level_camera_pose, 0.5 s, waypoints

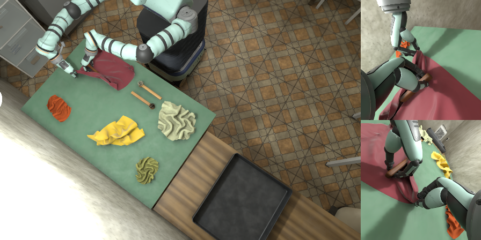R -604 1220 577, 0 100 0, 68 0 -73, 0, tips 9 35 105, 18 37 104, 5 44 106. L -523 1229 626, 0 100 1, 64 -1 77, 7, tips 13 -31 104, 18 -50 105, 3 -51 105. Base. Camera 1245, -1 97 25, 100 1 0
R349805394500600500568500427000t500500500i500500500m500500500 L369807407500600501564499577007t500500500i500500500m500500500 B500500500

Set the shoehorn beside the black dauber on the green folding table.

Rt508536479i496480488m499486493 L368806413500600501567500574000t504472486i499518492m502510496
